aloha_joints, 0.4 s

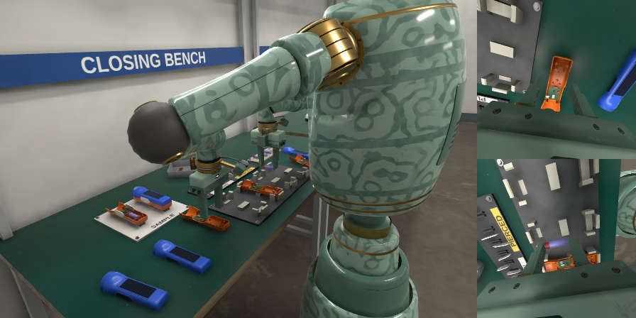R joints 63 22 -84 116 99 -120 42, 342 -43 80, 0 0 -100, -100 2 0, 45. L joints 66 62 -91 125 83 -89 97, 353 260 50, 5 0 -100, -5 100 0, 54. Torso joints 318. Base. Camera -124 774 452, 55 -76 -35, -82 -57 -5
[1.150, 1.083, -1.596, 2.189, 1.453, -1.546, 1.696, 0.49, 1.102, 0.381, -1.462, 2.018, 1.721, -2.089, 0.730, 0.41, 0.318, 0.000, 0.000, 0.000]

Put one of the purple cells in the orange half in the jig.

[1.138, 1.086, -1.596, 2.180, 1.429, -1.526, 1.691, 0.49, 1.109, 0.136, -1.553, 1.926, 1.712, -2.104, 0.912, 0.34, 0.318, 0.000, 0.000, 0.000]
